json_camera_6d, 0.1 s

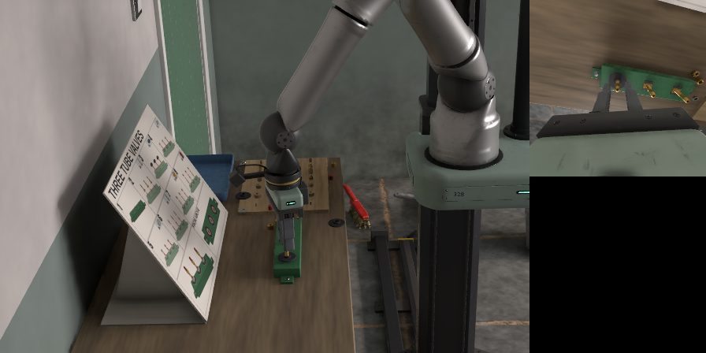R 41 123 1697, 6 91 42, -22 -40 89, 25. Base. Camera 893, -6 -90 -42
{"arm": {"position": [0.041, 0.123, 1.697], "rotation": [-0.973, 0.147, -0.179, -0.223, -0.398, 0.890], "gripper": 0.025}, "base": [0.000, 0.000, 0.000]}

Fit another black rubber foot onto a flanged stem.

{"arm": {"position": [0.039, 0.094, 1.683], "rotation": [-0.973, 0.148, -0.178, -0.223, -0.397, 0.890], "gripper": 0.025}, "base": [0.000, 0.000, 0.000]}
